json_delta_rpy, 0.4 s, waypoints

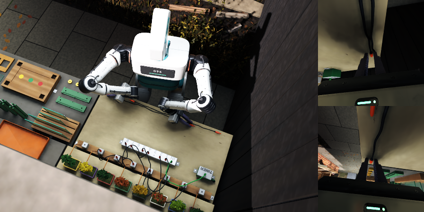R 201 -316 17, -15 -70 -70, 98 -21 0, 19. L 329 242 20, 14 69 -70, -98 21 1, 19. Base. Camera 990 117 1793, -39 -5 -92, -15 99 2

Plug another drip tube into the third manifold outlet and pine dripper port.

{"right": {"position": {"x": 0.5, "y": 0.8, "z": -0.9}, "rotation": {"roll": 0.5, "pitch": -0.2, "yaw": 0.0}, "grip": 0.03}, "left": {"position": {"x": 0.1, "y": 0.2, "z": -3.7}, "rotation": {"roll": -0.5, "pitch": 0.1, "yaw": 0.0}, "grip": 0.00}}
